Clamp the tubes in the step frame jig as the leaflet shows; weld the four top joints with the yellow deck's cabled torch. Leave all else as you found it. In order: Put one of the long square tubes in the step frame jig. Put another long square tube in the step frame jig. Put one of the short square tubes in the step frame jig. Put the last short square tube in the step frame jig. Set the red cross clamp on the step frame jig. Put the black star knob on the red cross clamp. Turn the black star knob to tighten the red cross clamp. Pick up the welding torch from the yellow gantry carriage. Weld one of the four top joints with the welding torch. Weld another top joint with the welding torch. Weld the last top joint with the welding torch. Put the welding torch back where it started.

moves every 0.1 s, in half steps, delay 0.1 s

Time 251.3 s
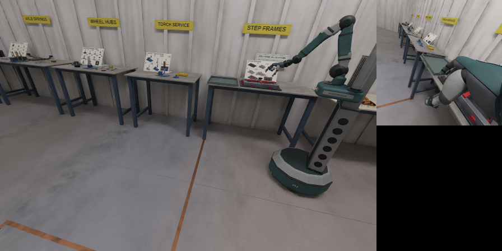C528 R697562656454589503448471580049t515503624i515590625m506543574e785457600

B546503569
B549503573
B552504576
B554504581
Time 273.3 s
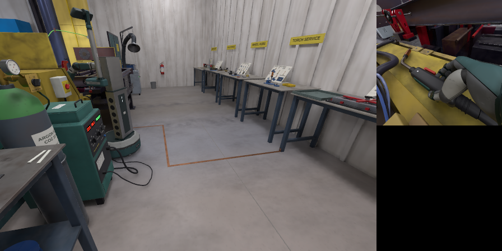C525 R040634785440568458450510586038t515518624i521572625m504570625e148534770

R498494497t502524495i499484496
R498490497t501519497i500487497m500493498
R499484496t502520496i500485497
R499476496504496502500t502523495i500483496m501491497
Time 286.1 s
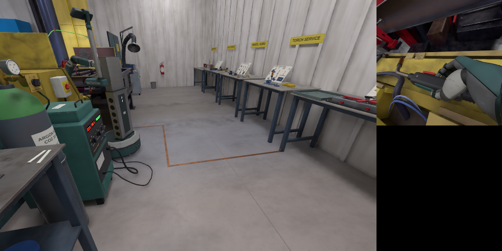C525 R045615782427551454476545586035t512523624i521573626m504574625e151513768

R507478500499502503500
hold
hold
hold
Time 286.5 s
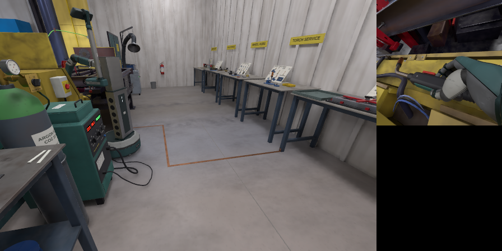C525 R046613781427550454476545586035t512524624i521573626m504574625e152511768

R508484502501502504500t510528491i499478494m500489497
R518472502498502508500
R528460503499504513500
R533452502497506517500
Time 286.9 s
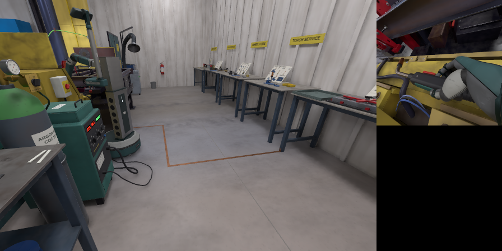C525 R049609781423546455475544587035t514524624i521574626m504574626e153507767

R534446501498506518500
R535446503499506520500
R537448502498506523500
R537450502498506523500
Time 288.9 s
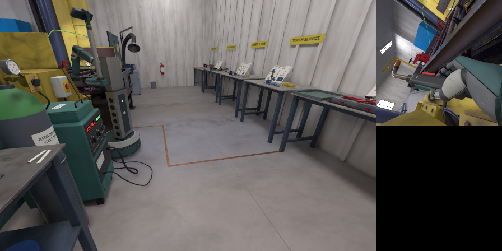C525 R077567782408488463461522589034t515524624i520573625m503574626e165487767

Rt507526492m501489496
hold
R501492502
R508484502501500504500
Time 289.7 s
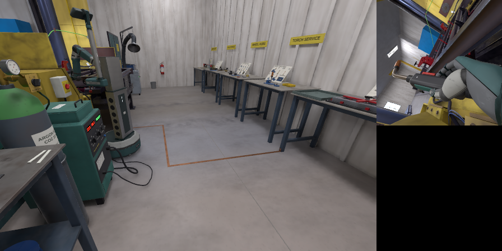C525 R082560782409479463459517590034t515524624i520573625m503574625e166484767

R543432503503502522500
R543430500505502516500
R545430499508504509500
R547428498510504501500
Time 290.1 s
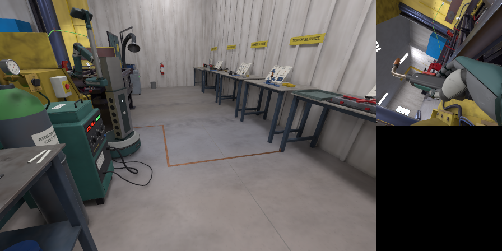C525 R092545782411471464460508591034t515524624i520572625m503573625e173477767

R548428497513506494500
R549428494514506488500
R547430495514506488500
R540440495512504490500
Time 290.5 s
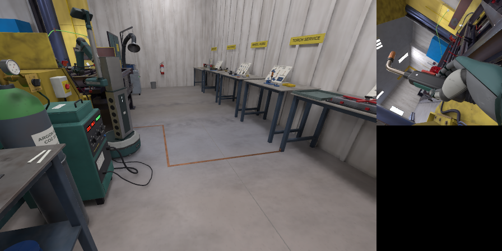C525 R101534781408480465464503593034t515523624i519572625m504573625e190464763

R531452496511504491500
R518470498
hold
Rt506528491
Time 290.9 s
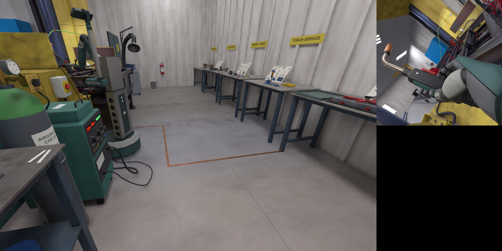C525 R105528781407486465465500594034t514523624i519572625m504573625e200459761

R499494498500500500500
hold
hold
R500494500
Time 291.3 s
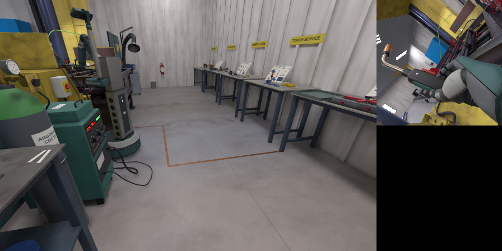C525 R105528781407486465465500594034t514523624i519572625m504573625e200459760

B494500500
B485500500
B473500500
B464500500
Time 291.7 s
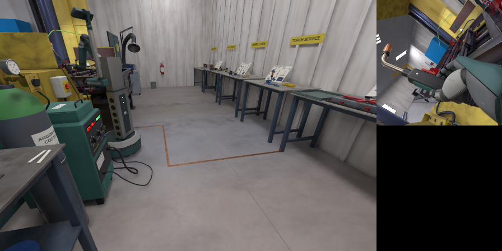C525 R110528779407486465465500594034t513523624i519572625m504573625e205459759

B454500500
B447500500
B440500500
Rt509528491 B435500500
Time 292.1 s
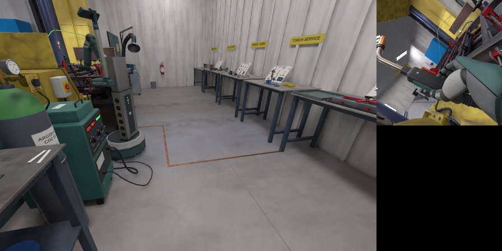C525 R131528775407486465465500594034t512523624i519571625m504573625e226459754

B431500500
B429500500
B429500500
Rt512528491i501481495 B431500500
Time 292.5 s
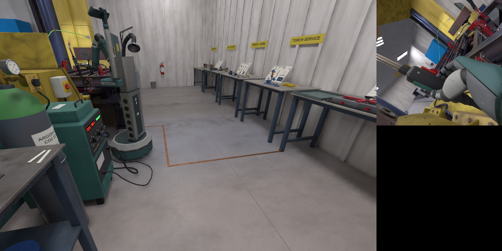C525 R163528767407486465465500594034t511523624i520571625m504574625e254459748

B434500500
B438500499
B444500499
B452500500
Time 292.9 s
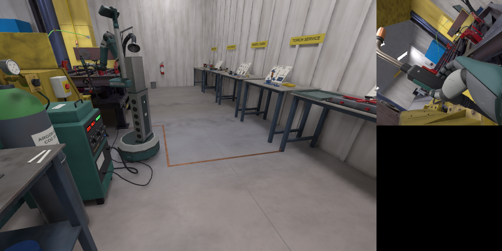C525 R185528762407486466465500594034t514523624i520571625m504573625e280459742

B461500500
B471500500
B481500500
B491500500
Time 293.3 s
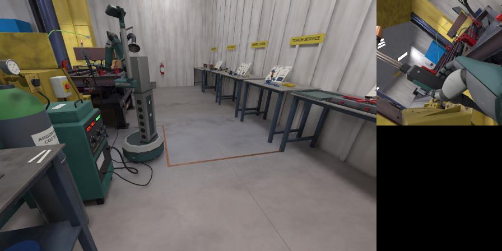C525 R198528759407486465465500594034t514523624i521571625m504573625e293459739

B496500500
B495500501
B490500502
B484500503
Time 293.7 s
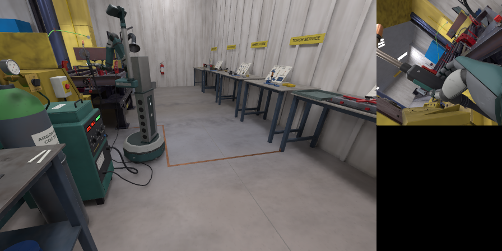C525 R201528758407486465465500594034t513523624i521571625m504573625e295459738

B479500503
B474500503
B470500504
B465500505
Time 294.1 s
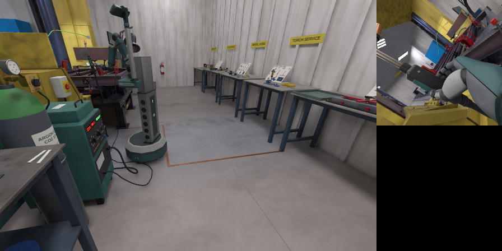C525 R210528755408486464464500593034t513523624i521571625m504573625e305459736

Rt511529491m500490497 B461500505
B457500505
B453500506
B449500507
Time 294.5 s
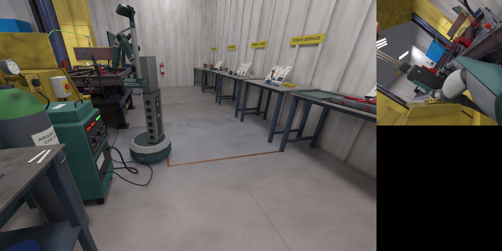C525 R226528749408486463463500593035t513523624i521571625m504574625e322459731

B444500508
B441500508
B439499509
B436499509
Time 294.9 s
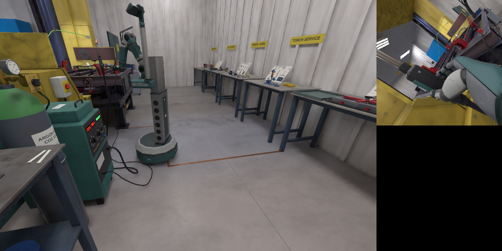C525 R249529741409486461460500592035t513523624i521571625m504574625e345459725

B432499507
Rt513529491i499481495 B430500507
B429499509
B427499510
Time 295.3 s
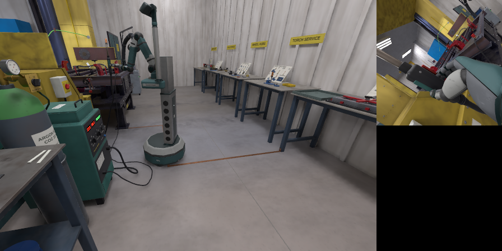C525 R277528733410486459458500591035t513523624i520571625m503574625e373459720

B424499510
B423499508
B422499510
B422499510
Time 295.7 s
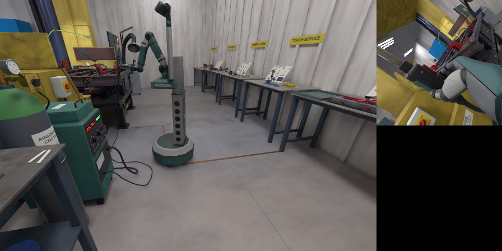C525 R308528724411486456456500590035t513523624i520571625m503574626e405459714

B422499509
B422500508
Rt514529491m500488496 B422500509
Rt505529491i501482495m501489497 B421499511
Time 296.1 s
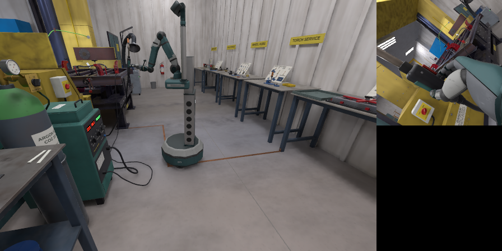C525 R345528718413485454453500588035t513523624i520571625m503575626e437459709

B423499512
B424499509
B427499509
B428499509
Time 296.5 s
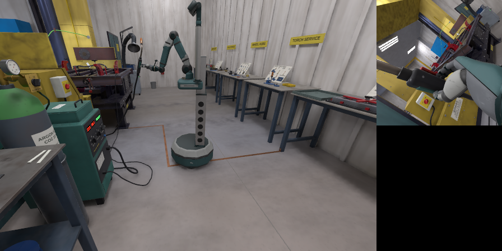C525 R372528710414486451451500587034t504525623i521570625m504577626e469459705

B430499508
B432500508
B435500507
B437500508
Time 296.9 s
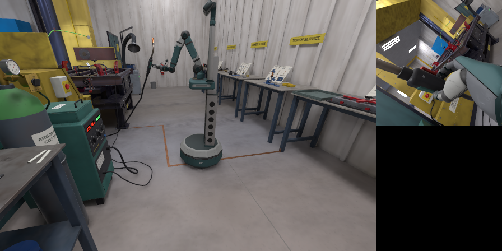C525 R400528705415486449449500586034t504525623i521570625m504577626e497459702

B440499509
B444499509
B448500506
B452500504
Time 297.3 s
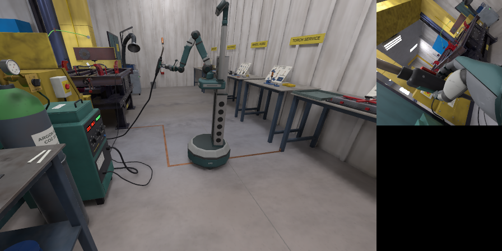C525 R424528702416486447447500585034t504525623i521570625m504577626e521459700

B456500506
B460500506
B464500505
B468500504
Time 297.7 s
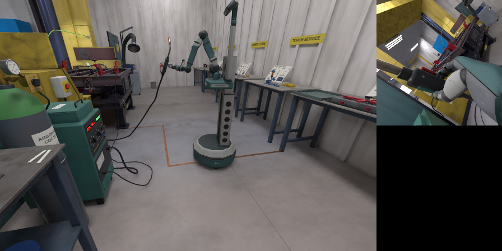C525 R441528699417486446445500584034t504525623i521570625m504577626e538459699

B473500504
B478500502
B483500502
B487500502
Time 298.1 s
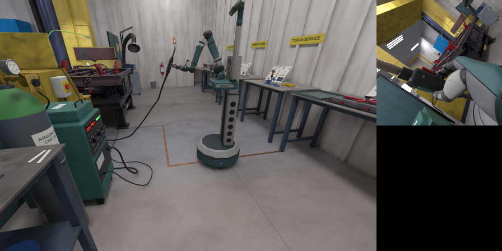C525 R451529697417486445445500583034t504525623i521570625m504577626e548459699

B492500502
hold
hold
R501494502
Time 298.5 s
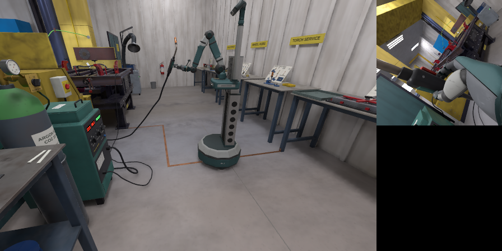C525 R453529697418486445445500583034t504525623i521570625m504577626e550459699

hold
hold
R506492498
hold
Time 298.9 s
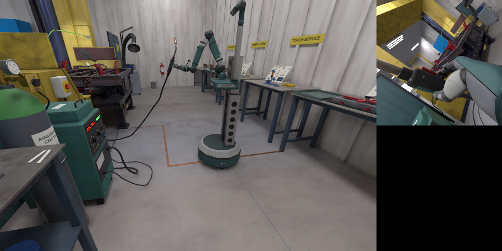C525 R452529697418486445445500583034t504525623i521570625m504577626e549459699

hold
hold
hold
hold
